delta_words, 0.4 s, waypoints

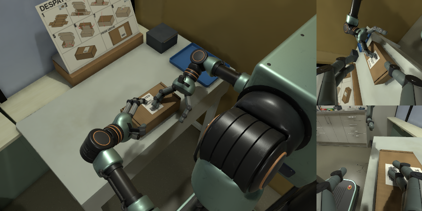R 61 834 604, -53 44 -73, -82 -2 58, 101, tips 0 -61 145, 12 61 146, -12 52 148. L -35 741 518, 47 46 76, 7 83 -55, 69, tips 0 44 146, 12 -42 147, -12 -42 147. Base. Camera 926, 2 80 60, 100 -3 0

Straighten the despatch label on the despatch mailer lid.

R right 10 down 2 near 10 tipright 1 open 1t500500500i500500500m500504500 L left 6 up 5 near 6 tipaway 0 open 1t500500500i500500500m500500500 B500500500
